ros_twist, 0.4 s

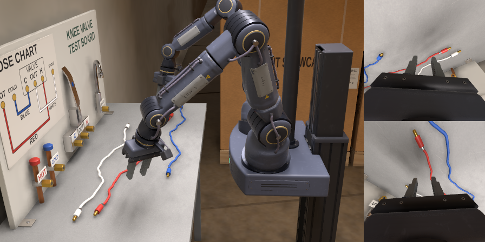R 475 -343 112, 19 14 -97, -85 52 -8, 36. L 457 329 118, 33 -18 -93, 71 69 12, 36. Base. Camera 202 1351 701, 10 -92 -38, -99 -10 -3

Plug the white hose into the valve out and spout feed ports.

right_twist: {linear: {x: 0.107, y: 0.076, z: -0.014}, angular: {x: -0.46, y: 0.20, z: 0.34}}
right_gripper: {position: 0.036}
left_twist: {linear: {x: 0.110, y: 0.013, z: -0.017}, angular: {x: 0.53, y: 0.27, z: -0.44}}
left_gripper: {position: 0.036}
cmd_vel: {linear: {x: 0.000, y: 0.000}, angular: {z: 0.000}}
